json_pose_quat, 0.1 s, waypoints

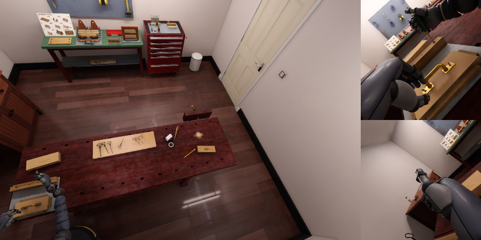R 622 -61 177, 18 97 15, 98 -19 9, 0, tips 62 97 79, 22 50 77, 5 46 74, -12 44 70, -29 47 68. L 412 44 75, 35 -13 -93, -87 33 -37, 20, tips 15 -29 125, 21 -64 125, 4 -64 125, -12 -65 122, -28 -67 110. Base. Camera 161 -905 1536, 47 -27 -84, -27 -95 15
{"right": {"position": [0.622, -0.061, 0.177], "rotation": [0.459, -0.480, -0.440, -0.605], "gripper": 0.000, "thumb": [0.062, 0.097, 0.079], "index": [0.022, 0.050, 0.077], "middle": [0.005, 0.046, 0.074], "ring": [-0.012, 0.044, 0.070], "little": [-0.029, 0.047, 0.068]}, "left": {"position": [0.412, 0.044, 0.075], "rotation": [0.109, -0.557, 0.808, -0.156], "gripper": 0.020, "thumb": [0.015, -0.029, 0.125], "index": [0.021, -0.064, 0.125], "middle": [0.004, -0.064, 0.125], "ring": [-0.012, -0.065, 0.122], "little": [-0.028, -0.067, 0.110]}, "base": [0.000, 0.000, 0.000]}

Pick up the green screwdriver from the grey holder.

{"right": {"position": [0.621, -0.061, 0.190], "rotation": [0.451, -0.471, -0.446, -0.613], "thumb": [0.064, 0.096, 0.079], "index": [0.022, 0.050, 0.074], "middle": [0.005, 0.047, 0.070], "ring": [-0.012, 0.044, 0.067], "little": [-0.029, 0.048, 0.066]}, "left": {"position": [0.413, 0.044, 0.075], "rotation": [0.107, -0.559, 0.807, -0.158], "gripper": 0.021, "thumb": [0.015, -0.030, 0.125], "ring": [-0.012, -0.064, 0.122]}, "base": [0.000, 0.000, -0.001]}
